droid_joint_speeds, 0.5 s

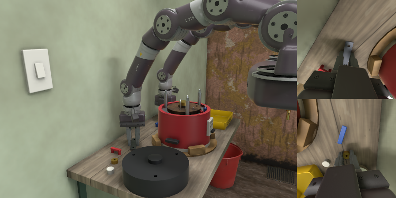R joints -4 68 21 58 0 34 -86, 545 -155 15, -1 0 -100, 100 0 -1, 21. L joints -7 67 24 55 0 33 -52, 543 128 12, 0 0 -100, -86 -51 0, 21. Torso joints 816. Base. Camera 59 804 402, 50 -83 -25, -86 -51 -3

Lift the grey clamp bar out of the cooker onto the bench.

[0.00, 0.01, 0.00, -0.01, 0.00, 0.01, 0.00, 1.00, 0.00, 0.02, -0.01, -0.02, 0.00, 0.02, 0.00, 0.60, 0.000, 0.000, 0.000, 0.000]
